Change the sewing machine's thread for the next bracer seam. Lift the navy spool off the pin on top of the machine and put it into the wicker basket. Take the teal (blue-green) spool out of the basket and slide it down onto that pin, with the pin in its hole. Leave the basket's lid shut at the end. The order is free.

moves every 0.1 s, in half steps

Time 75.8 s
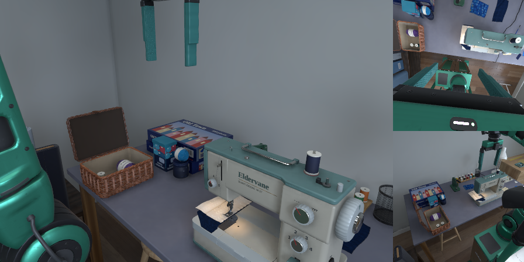C520 R484519414500600500569500428128e418472335

R499498498500500500460
R508502494500500500460
R522508488500500500460
R545514480
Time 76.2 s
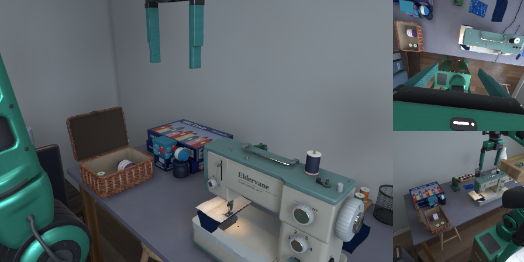C520 R488520412500600500569500428111e419472335

R569520470500500500460
R585528464500500500460
R588530461501500498460
R591530460501500498481
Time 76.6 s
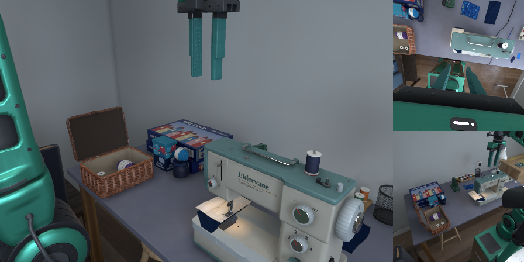C520 R507526405499600500569500428046e423471340

R591530460
R592532462
R592532462
R593530460
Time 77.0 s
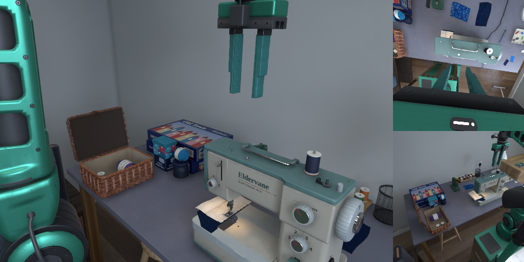C520 R527534397499600500569500428046e433471347

R592530462
R595532461
R593532460
R589538459
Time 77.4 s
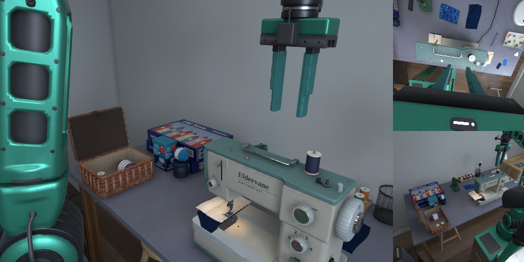C520 R548542389499600500569501428046e447472353

R578542466
R557542475e574516517
R532536484e553514511
R512522489
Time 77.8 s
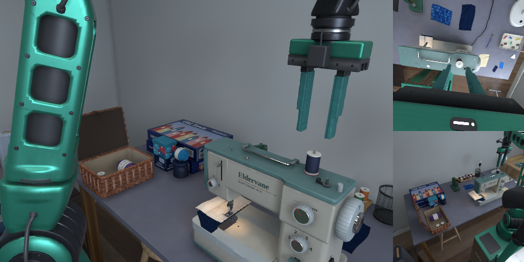C520 R559550385499600500569501428046e458474354

hold
hold
hold
R499498498
hold
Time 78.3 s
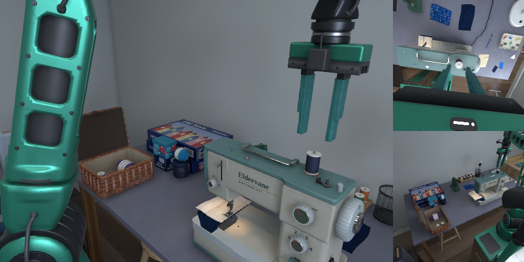C520 R559551385500600500569500428046e458474354

hold
R497496497
hold
hold
hold
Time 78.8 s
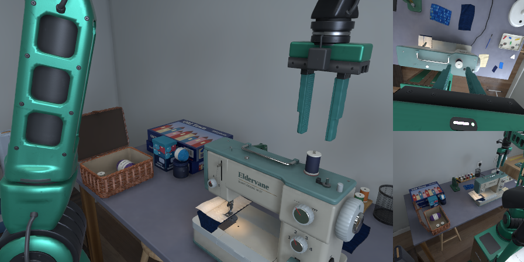C520 R559551384500600500569500428046e457474354

R499512498
R501530496
R501546496
R501554498
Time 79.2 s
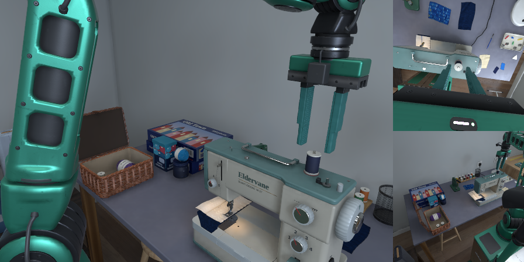C520 R559558384500600500569500428046e458474354

R500554500
R499548498
R497534497
R499526498
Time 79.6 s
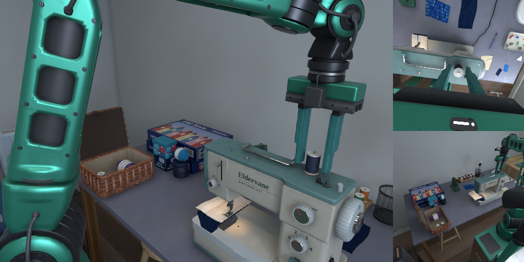C520 R559568384500600500569500428046e460475355

R499512498
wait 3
R499498498500500500460
R499498498500500500460
R498498499500500500460
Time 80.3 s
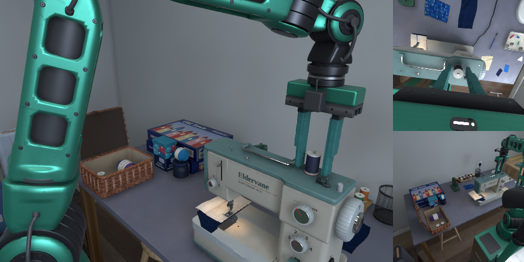C520 R559569384500600500569500428046e460475355

hold
R499498498500500500460
R499498498500500500490
R499496498500500500490
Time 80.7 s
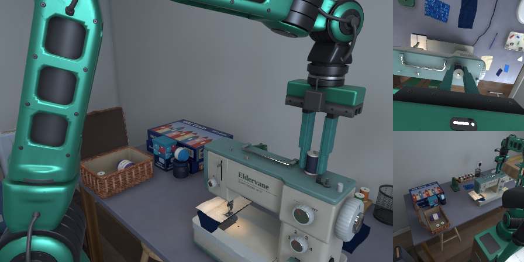C520 R559569384500600500569500428026e460475355

R499480498500500500490
R499462498
R499446498
R496438499
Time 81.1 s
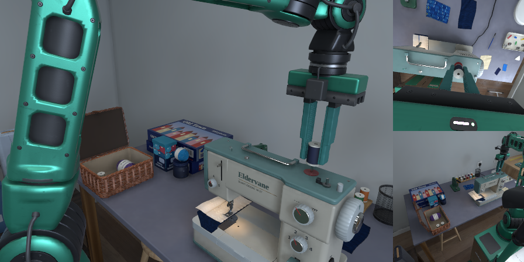C520 R559563384500600500569500428026e459474355

R493426502
R485424508
R460438530
R433458553
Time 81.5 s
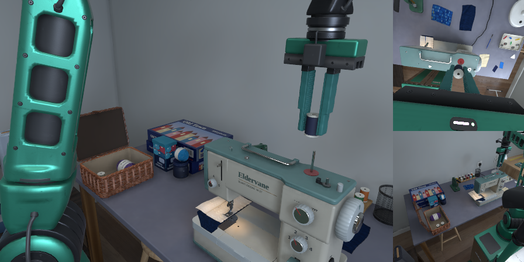C520 R555548388500600500569500428026e455473354

R419468566
R414474569
R414478569
R414480569
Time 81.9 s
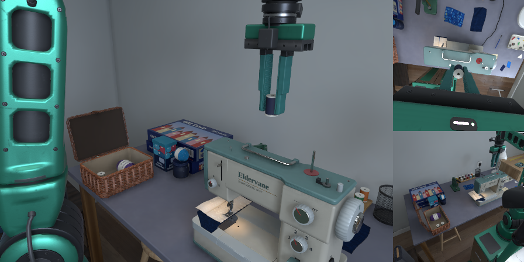C520 R538542402500600499569499428026e443472353

R414488569
R414498569
R415508569502500501500
R415516571
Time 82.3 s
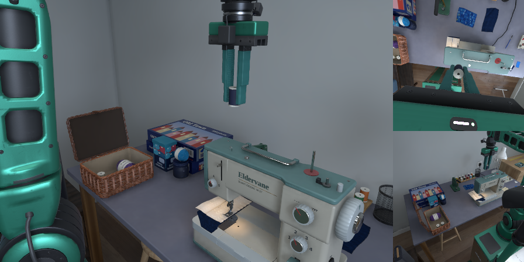C520 R519542417500600499569499428026e435471352

R416522567
R419528564
R421534565
R419538566
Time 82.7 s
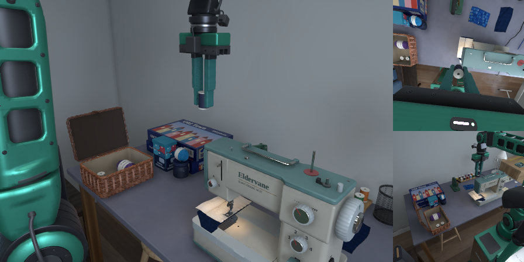C520 R502548432500600499569499428026e432471352

R421542565
R422544563
R424548561
R425550559
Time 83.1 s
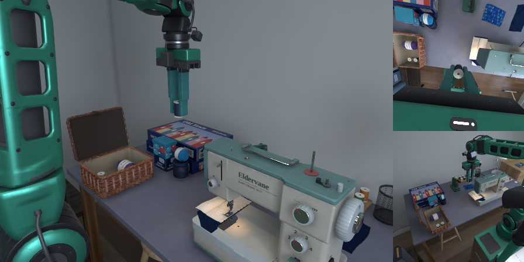C520 R485559446500600499569499428026e434471355

R425554559
R426552560
R426554560
R427556558
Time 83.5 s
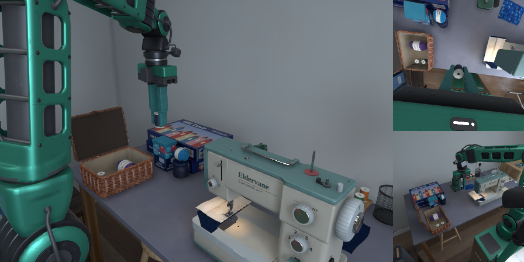C520 R469571459500600499569499427026e439472362

R427556558e556518574
R427554558
R429554559
R425556559
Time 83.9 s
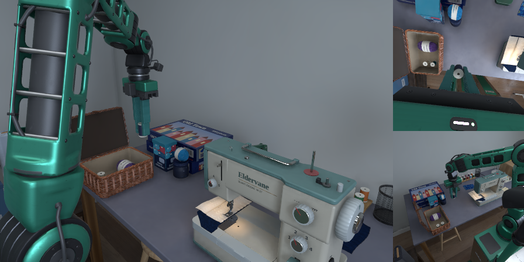C520 R453583472500600499569499428026e446475375

R427556558
R425558559
R427556558
R430560557
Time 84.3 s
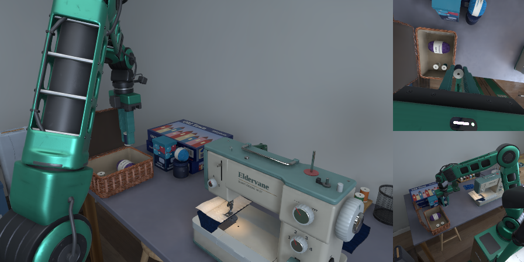C520 R437596485500600499569499428026e448481393

R437560553
R444564544
R463554527
R482538513
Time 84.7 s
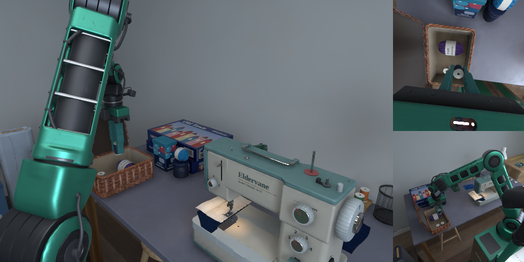C520 R426610494500600499569499428026e447489408

R493518504
hold
hold
hold
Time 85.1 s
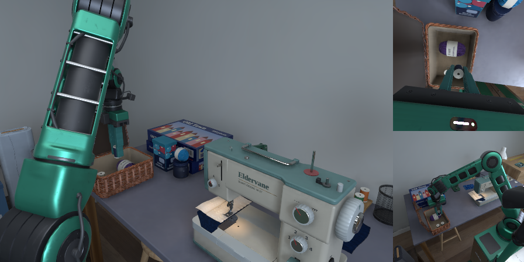C520 R425612495500600500569500428026e447490409

R498516499
R496538499
R497562497
R497574497
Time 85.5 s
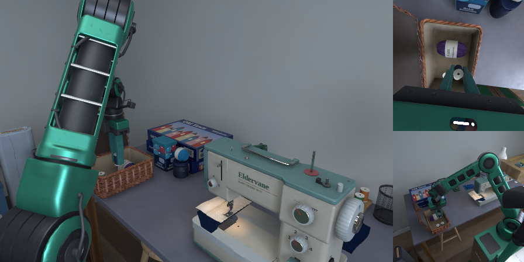C520 R425622495500600500569500428026e448493413

R498578499
R498572499
R499556498
R499538498
